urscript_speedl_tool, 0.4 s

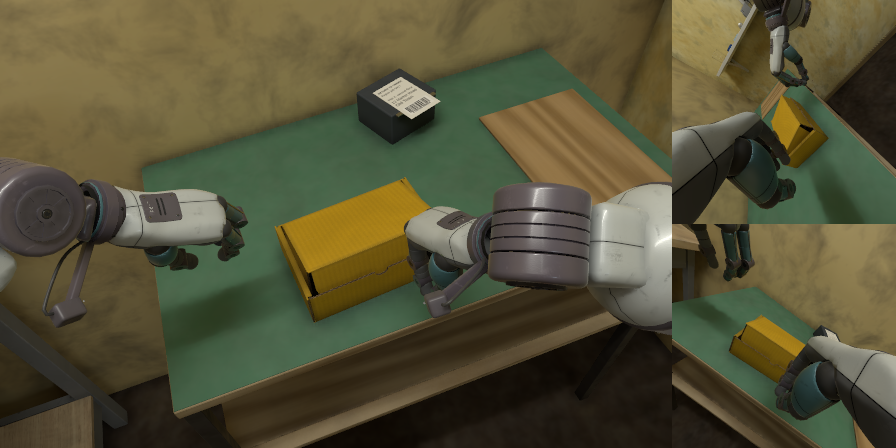R 72 589 369, 0 100 -1, -40 1 91, 0, tips 21 51 153, 30 65 155, 6 67 154. L -228 529 404, -12 94 32, -92 1 -38, 25, tips 22 -36 153, 30 -81 154, 6 -81 155. Base. Camera 710, -8 77 64, 99 10 0

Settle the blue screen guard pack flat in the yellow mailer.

speedl(in_tool([-0.097, 0.033, -0.044, -0.19, 0.22, -0.64]), a=5) # right
rq_move(114) # right
set_thumb([-0.001, -0.095, 0.001]) # right
set_index([0.001, 0.085, 0.001]) # right
set_middle([0.000, 0.083, 0.001]) # right
speedl(in_tool([0.018, -0.094, 0.015, 0.53, 0.33, -0.10]), a=5) # left
rq_move(141) # left
set_thumb([0.000, 0.035, 0.000]) # left
set_index([0.000, -0.035, 0.000]) # left
set_middle([0.000, -0.035, -0.001]) # left
set_base([0.000, 0.000, 0.000])
